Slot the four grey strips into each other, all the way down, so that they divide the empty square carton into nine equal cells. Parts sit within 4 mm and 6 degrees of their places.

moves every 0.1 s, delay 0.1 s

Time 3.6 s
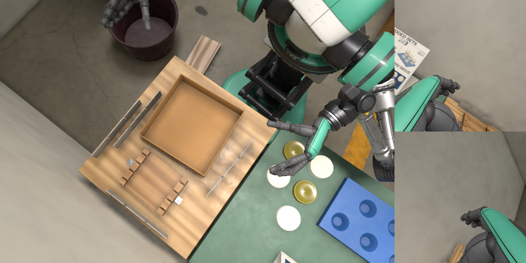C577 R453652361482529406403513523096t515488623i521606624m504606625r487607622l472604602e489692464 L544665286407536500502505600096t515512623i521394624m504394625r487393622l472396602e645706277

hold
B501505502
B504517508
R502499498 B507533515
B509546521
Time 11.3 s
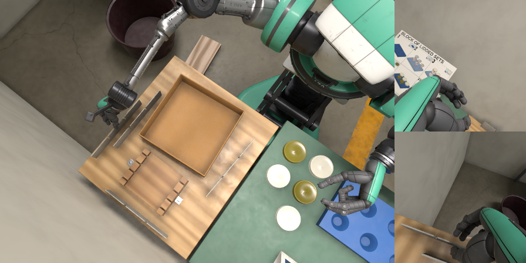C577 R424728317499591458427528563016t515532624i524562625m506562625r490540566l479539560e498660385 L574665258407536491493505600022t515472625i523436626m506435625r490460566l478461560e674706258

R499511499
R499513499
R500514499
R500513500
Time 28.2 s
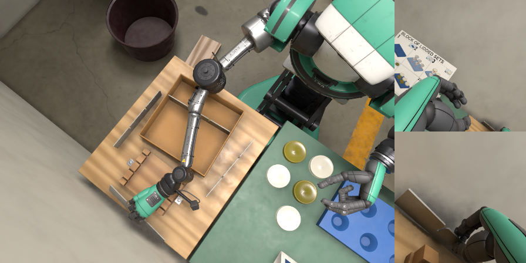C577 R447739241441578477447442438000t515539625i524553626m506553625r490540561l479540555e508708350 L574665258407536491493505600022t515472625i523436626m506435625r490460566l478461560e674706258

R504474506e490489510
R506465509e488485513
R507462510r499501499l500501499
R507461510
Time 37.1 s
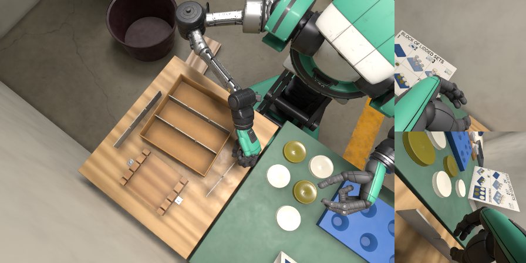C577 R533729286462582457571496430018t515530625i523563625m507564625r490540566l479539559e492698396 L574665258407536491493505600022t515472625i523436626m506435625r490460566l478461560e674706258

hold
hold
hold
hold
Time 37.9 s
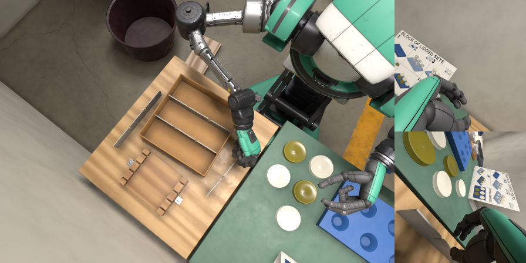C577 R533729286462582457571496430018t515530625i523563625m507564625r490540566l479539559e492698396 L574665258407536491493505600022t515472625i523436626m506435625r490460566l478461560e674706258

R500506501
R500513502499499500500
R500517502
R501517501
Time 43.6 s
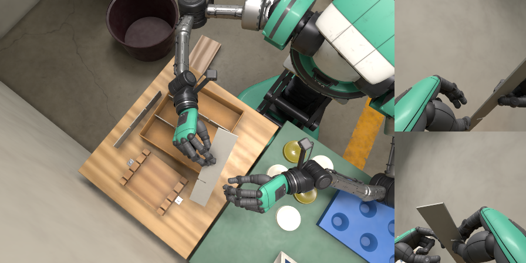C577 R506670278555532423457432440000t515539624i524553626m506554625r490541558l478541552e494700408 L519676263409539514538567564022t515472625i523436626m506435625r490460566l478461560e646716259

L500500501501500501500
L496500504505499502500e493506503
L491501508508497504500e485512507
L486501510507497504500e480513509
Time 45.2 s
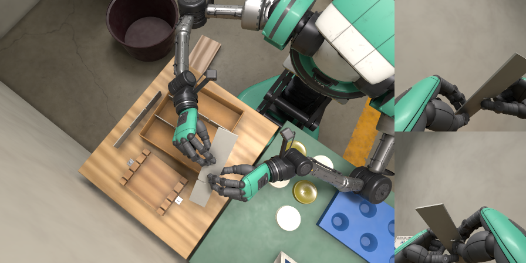C577 R506670278555533423458432440000t515539625i524552626m506554625r490542557l478541552e494700408 L509676270407533515533561572007t515464625i524442626m506441625r490460566l478461560e633721264

Lt500494500i500506500m500505500
Lt500498500m500503500
Lt500493497i499502498m500502498r500500499l500500499
Lt501489496i499503498m499503498r500500497l501500497
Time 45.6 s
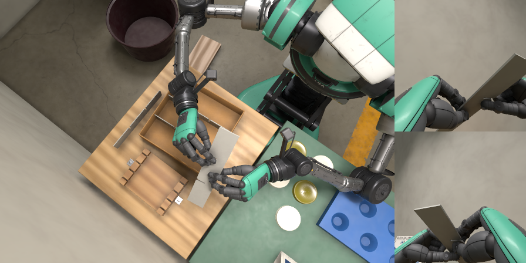C577 R506670278555533423458432440000t515539625i524552626m506554625r490542557l478541552e494700408 L509676270407533515533562572000t515462626i524447626m507445626r490460566l478461560e633721264

hold
Li499504498m499505498r500500497
Lm500505498r500500497l501500497
Li499505499
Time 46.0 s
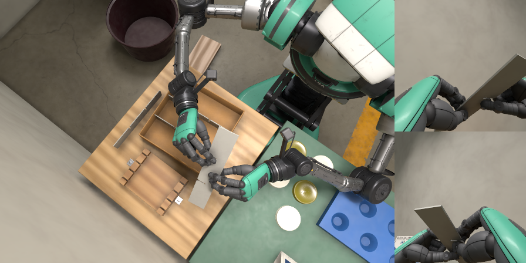C577 R506670278555533423458432440000t515539625i524552626m506554625r490542557l478541552e494700408 L509676270407533515533562572000t515460625i524447625m506444625r491460563l479461557e633721264

Lr500500497
Rt501507498i499496498m500497499 Lr499500497l500500498
Rt500502500i500499500m500499500
Rt500499500i500501500m500501500
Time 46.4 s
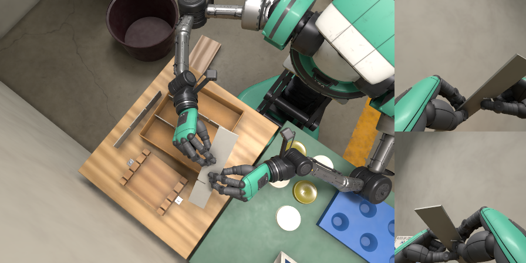C577 R506670278555533423458432440000t515539625i524553626m507554626r490542557l478541552e494700408 L509676270407533515533562572000t515460625i524447626m506445625r490460559l479461554e633721264

Rt500499500i500501500m500501500 Lr500499499l500499499
Rt500498500i500502500m500502500
Rt500498500i500503500m500503500
Rt500495500i500507500m500506500r500499501l500500501
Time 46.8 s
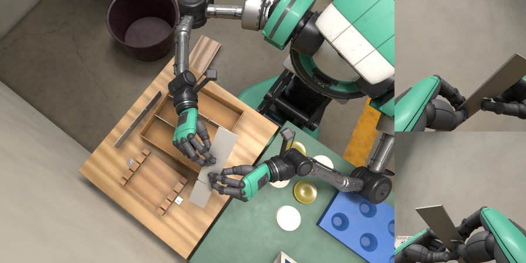C577 R506670278555533423458432440003t515537625i525555626m507556626r490542557l478541552e494700408 L509676270407533515533562572000t515460625i524447626m506445625r490459558l479460553e633721264

Rt500491500i499510500m500509500r500500502l500500503 Lr500499499l500499499
Rt500493500m500507500r500498506
Rt500496499i499505499l501498505
Rr500500504l500499503
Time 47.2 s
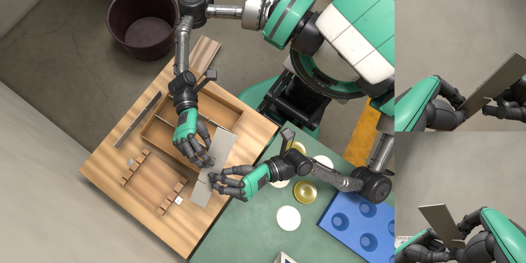C577 R506670278555533423458432440020t515529625i524564626m507564626r490541561l478541555e494700408 L509676270407533515533561572000t515460625i524447626m506445625r490458557l478459552e633721264

Rr500500502
R498500502r500500502l500500502 L502500500
R487500507r500500502l501499502 L511501497498501499500
R474501513r500500502e502504507 L519502496496503497500
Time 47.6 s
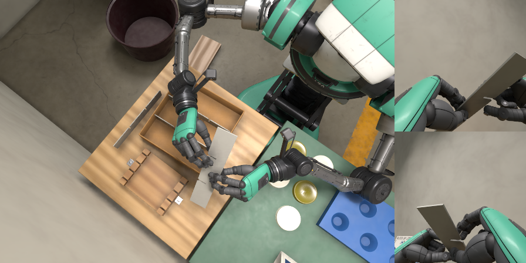C577 R505670278555533423458432440021t515529624i523565625m507565626r490540565l478540558e494700408 L509676269407533515533562571000t515460625i524447626m506445625r490458557l478459552e634721264

R466503517502503499500e503499513 L515505502492505494500
R465505519503506497500i500499500 L504508511488507491500
R470509518506510494500 L496509517487508490500
R476513515508513493500 L494510518487508489500
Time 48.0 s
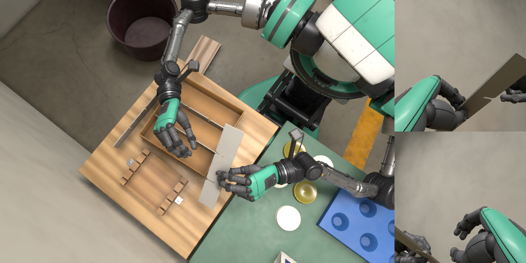C577 R491672285552533421452435441021t515529624i523565625m507565626r490540566l479539560e495700414 L514679271412544517545567560000t515460625i524447626m506445625r490458557l478459552e641716260

R482513512508514493500 L495509516487507490500
R486512510508513493500m500499499 L496508515487507491500
R488512509508512494500t500502500m500498499 L495508515488506491500
R488511509507512494500t500499501i500501501m500499500 L494508515489506491500
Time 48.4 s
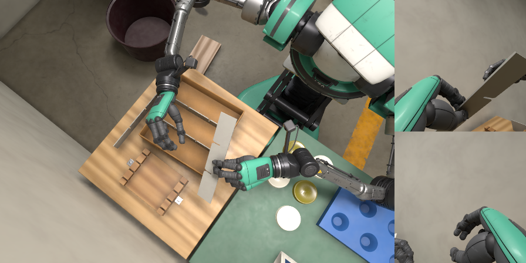C577 R484678290540539417435448445020t515529624i523564625m507564625r490540566l479539560e498692423 L512684278421559515560569541000t515460625i524447626m506445625r490458557l478459552e641707257

R487511510507513493500t500502500i501500500m500499500 L494509516489507491500
R486512510508514492500t500499500m500501500 L494509517488507490500e493474498
R485513510509515492500t500501500i500499500 L494509518487507490500
R485513510509515492500 L494509518487507490500
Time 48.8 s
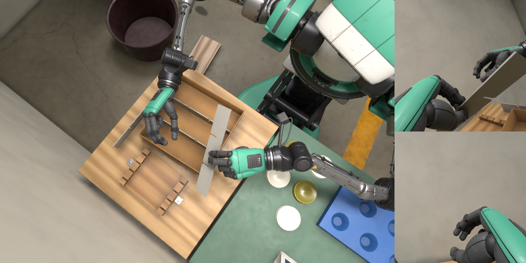C577 R478683294528544415420461454019t515530624i524564625m507564625r490540566l479539560e500689428 L510689285431572511572565523000t515460625i524447626m506445625r490458557l478459552e638698256

R484513510509515493500 L494511518487508489500
R484513510508515493500m500499500 L494510519486508489500
R485513510508515492500 L493510519486508490500
R485513510509515492500 L493511520487508490500
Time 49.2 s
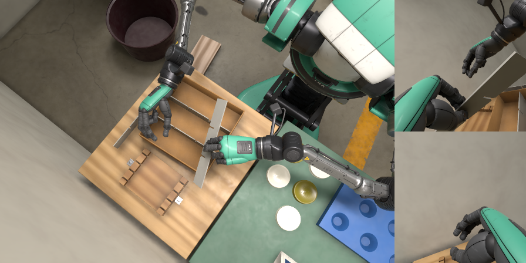C577 R470689298514552416408475469019t515530624i524564626m507564625r490540566l479539560e501688429 L508694292444583502583556502000t515460625i524447626m506445625r490458557l478459552e632688257

R485513510509514492500 L493511519487507489500
R485513510509514492500 L494511520486507489500
R485513509509515492500i500499500 L494511520486508490500
R485513509509515493500 L493511520487508490500e479483513
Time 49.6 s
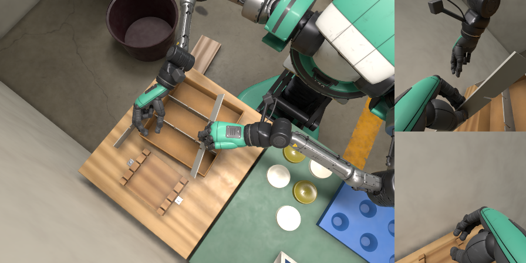C577 R463696303504562422401490487018t515530625i524564626m507563625r490540566l479539560e500689427 L505700300457590490590540482000t515460625i524447626m506445625r490458557l478459552e624681260

R485513509509515493500 L493511519487507490500
R485514509509515492500 L493513519486507489500
R484514509509515492500 L494516520486508489500
R484514509509514492500e494499484 L494521519487508490500
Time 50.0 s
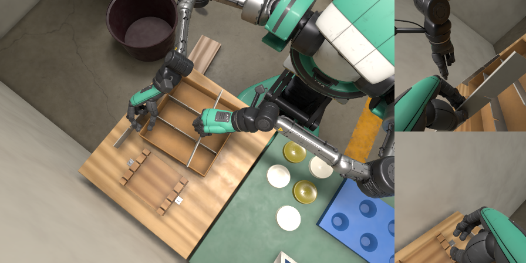C577 R456702307495572430400501508018t515530625i524563626m507563625r490540566l479539560e497690421 L503705307470592475592521466000t515460625i524447626m506445625r490458557l478459552e615674266

R485513509509514492500 L495527517489506492500t502491497i499506497r500499500
R485512508509515493500 L497527511493504495500
R485514508509515493500t500501500m500499500 L499523505497502498500
R484514508509515493500 L500512501
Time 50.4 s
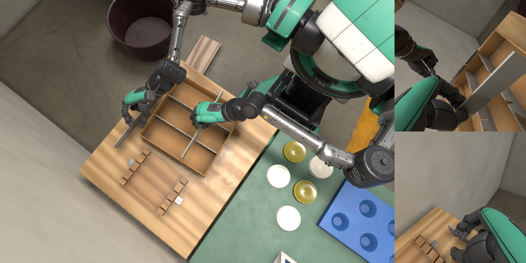C577 R449708311490581442405510530018t515530625i524563626m507563625r490540566l479539560e495690414 L502716312477591465590506457000t516460625i524447625m506445625r490458557l478459552e607674273

R484514508509515492500 L501504500500500500500
R484515509509514492500
R485518509509514492500i500499500 L500499500
R485525508508514493500
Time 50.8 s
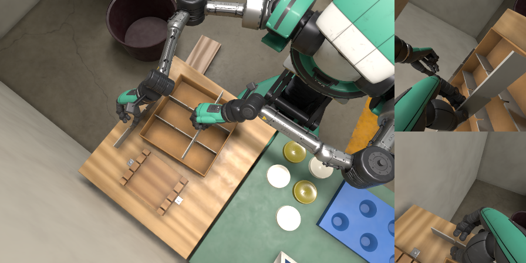C577 R442715316489589455415515551017t515531625i524563626m507563625r490540566l479539560e493691405 L502718312477591465590506457000t516460625i524447625m506445625r490458557l478459552e606675273

R487530507507512494500
R492529505505508496500e499504491
R496522502e499502497 Le500497501
R499511500501501500500
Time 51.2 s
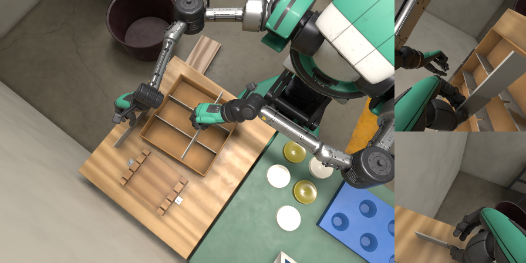C577 R438727319490593465425516564016t515531625i524562626m507562625r490540566l479539560e492693398 L501718312477591465590506457000t516460625i524447625m506445625r490458557l478459552e606676273

hold
hold
hold
L501505500499501500500
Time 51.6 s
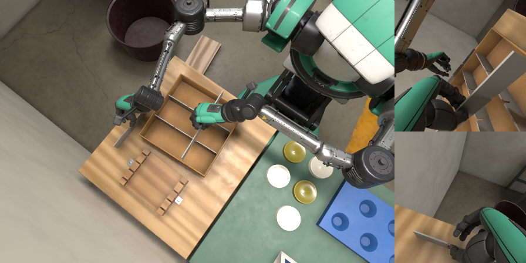C577 R438728318490593465425516565016t515531625i524562626m507562625r490540566l479539560e492693398 L502718312477591465590506457000t516460625i524447625m506445625r490458557l478459552e606675273

L501510500498502500500
L501511499498501501500
L501509499
L501507500499500500500
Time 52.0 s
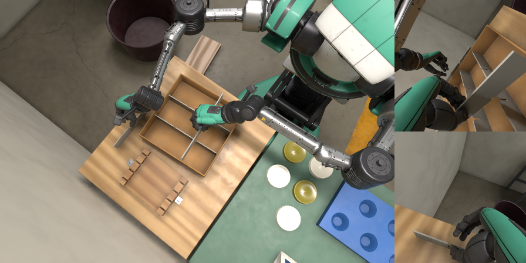C577 R438728318490593465425516564016t515531625i524562626m507562625r490540566l479539560e492693398 L502722312476590463589506455000t516460625i524447625m506445625r490458557l478459552e606676272

L500506500
L500507501
L500508501
L501509500
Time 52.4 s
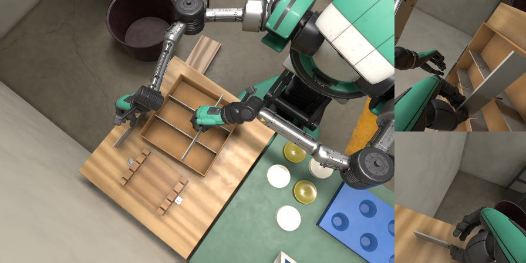C577 R438728319490593465425516564016t515531625i524562626m507562625r490540566l479539560e492693398 L502725312476589462589505455000t516460625i524447625m506445625r490458557l478459552e606677272

L501510500
L500512500
L500514501
L500515500
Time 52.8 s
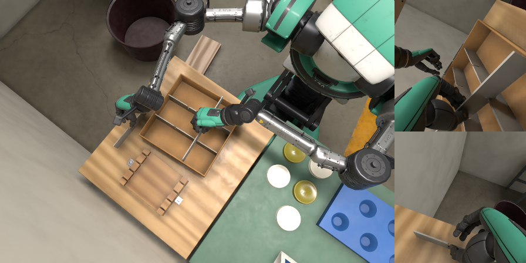C577 R438728318490593465425516564016t515531625i524562626m507562625r490540566l479539560e492693398 L502730312476589462589505455000t516460625i524447625m506445625r490458557l478459552e606680272

L501515500e499504500
L501513500
L500510501
L500509501
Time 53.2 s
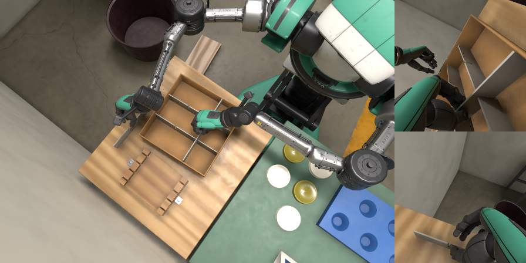C577 R438728318490593465425516564016t515531625i524562626m507562625r490540566l479539560e492693398 L502736312476589462589505455000t516460625i524447625m506445625r490458557l478459552e605682272

L500507500
L501504500
hold
hold
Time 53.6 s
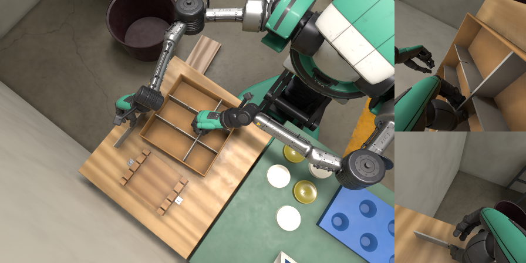C577 R438728319490593465425516564016t515531625i524562626m507562625r490540566l479539560e492693398 L502738312476589462589505455000t515460625i524448625m506445625r490458557l478459552e605684272

hold
R500504499
R500509499
R500512499
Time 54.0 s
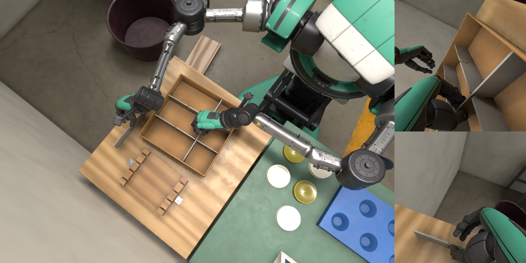C577 R438730318490593465425516564016t515531625i524562626m507562625r490540566l479539560e492693398 L502738312476589462589505455000t515460625i524447625m506445625r490458557l478459552e605684272

R499512499
R499512499
R500513500
R500513500
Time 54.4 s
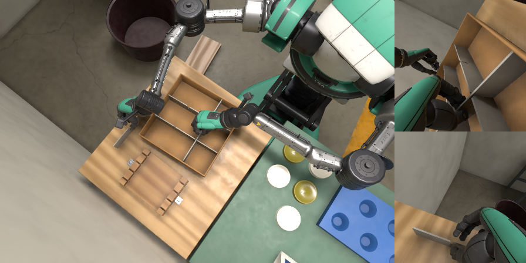C577 R437735318490593465425516565016t515531625i524562626m507562625r490540566l479539560e492695398 L502738312476589462589505455000t515460625i524447625m506445625r490458557l478459552e605684272

R500512500
R500507500
hold
hold
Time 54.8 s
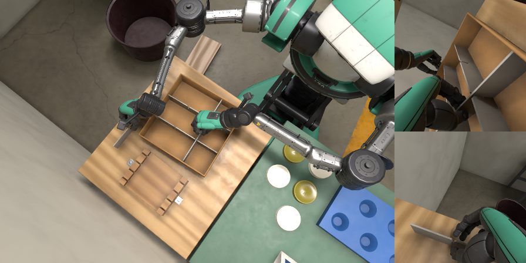C577 R438739318490593465425516564016t515531625i524562626m507562625r490540566l479539560e492697398 L502738312476589462589505455000t515460625i524447625m506445625r490458557l478459552e605684272

Rt500505500i500495500m500496501 Lt503490497i498505498
hold
Rt500505500i500494500m500495500
Rt500505500i500494500m500494500
Rt500505500i500494500m500494500
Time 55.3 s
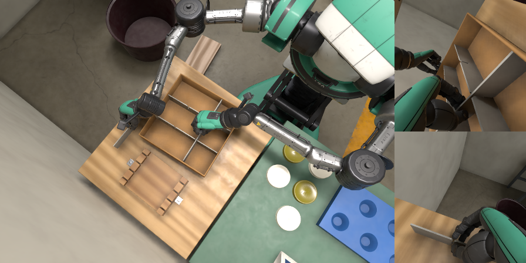C577 R438739318490593465425516564006t515536625i524557626m507558626r490540566l479539560e492697398 L502738312476589462589505455000t515460625i524447625m506445625r490458557l478459552e605684272

Rt500505500i500495500m500494500
Rt500502499i500498499m500498499
Rt500507497i499497498m499497497r500500498l500500499
Rt501509496m499497497r500500497l501500497
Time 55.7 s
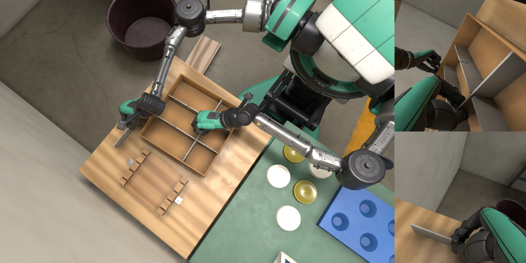C577 R438739318490593465425516564001t515538625i524552626m507554626r490540566l479539559e492697398 L502738312476589462589505455000t515460625i524447625m506445625r490458557l478459552e605684272

Ri499496499m499496498
Rt501507498r500500497
R501492500i499495498r500500497l500500498 Lt501495499i499502499m500502499
R500479500l500500498 Lt499500500i500501500m500501500
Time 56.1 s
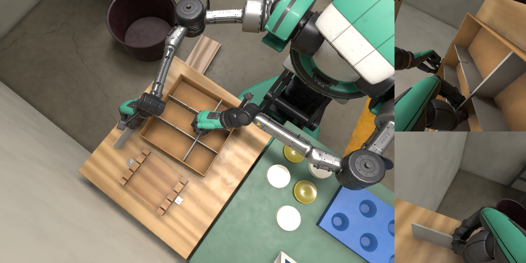C577 R438739318490593465425516564000t515539624i524553626m506554625r490540563l479539557e492697398 L502738312476589462589505455000t515460625i524447625m506445625r490458557l478459552e605684272

R500466500t501508498r500500497l500500498 Lt500501500i500499500m500499500
R500458500i499496499l501501498 Lt500502500i500498500m500498500
R501455500499500499500e499485495 L500500499t501502500i500497500m500497500
R503455499498499498500r500501498l500501498e499483494 Lt501503500i500497500m500497500
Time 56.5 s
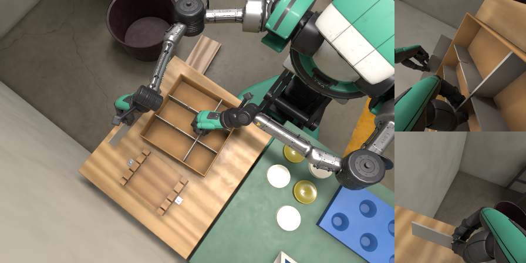C577 R437724318490593465425516564000t515539624i524553626m506554625r490540560l479540554e492694397 L502738312476589462589505455003t515462625i524445625m507443625r490458557l478459552e605684272

R507459495495499496500 L500491500t500508500i500492500m500492500r500501502l500501502
R512466491491499492500 L501477499500501501500t500508499i500491500r500503504l500501504
R516475488488499489500r500501499l500501499 L503465494501502504500i500493500r500503504l500501503
R517483487486498488500 L506460486503503509500r500501505e523488484
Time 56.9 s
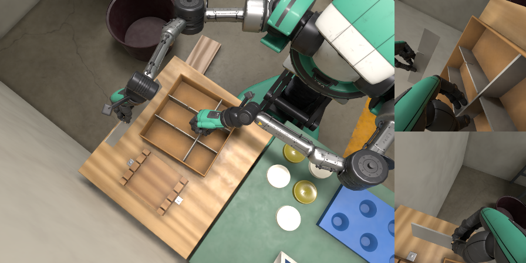C577 R441708315498590456426529561000t515539624i524553626m506554625r490541558l479540552e492688395 L502732311475589463589506454018t515469625i524437625m507436625r490460560l478460555e606682272

R518488487486498488500 L509461478505504513500l500500502
R518489487486499488500 L512465473505505515500r500499504
R518489487486499488500 L513470471505505517500r500500502
R517490487486498487500 L512471471506505517500l500500502
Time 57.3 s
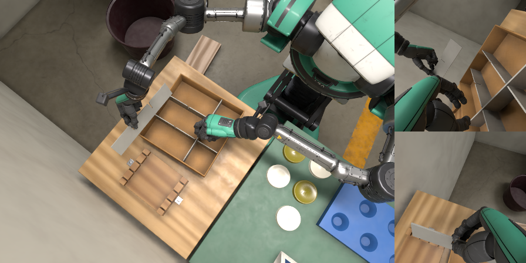C577 R449702308514578439433553552000t515539624i524552626m506554625r490542557l478541552e492688395 L505716303456585471583526450021t515471624i524435625m507435625r490460565l478460557e618680263

R517490487486498487500 L512472472506505517500l501501503
R517491487486498488500 L512472472506505517500l501501502
R517491487486498488500 L511472472505505517500
R518490487486498488500e500502506 L511473472505506517500
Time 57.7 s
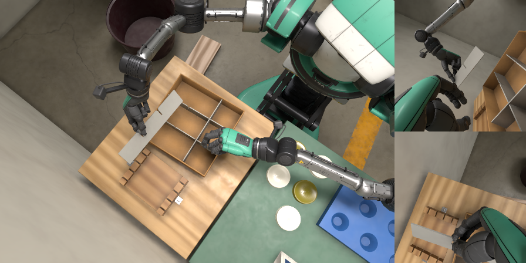C577 R457698302528560425443573537000t515539624i524552626m506554625r490542557l478541552e492690397 L509704291434573482569550448021t515471624i524435625m507435625r490460566l479461559e634684256

R518490487486499488500 L511473473506506517500
R518491487486499488500 L510472473506505517500
R518491487486498488500 L510470472506505518500
R517491487486498488500 L511470472506505517500
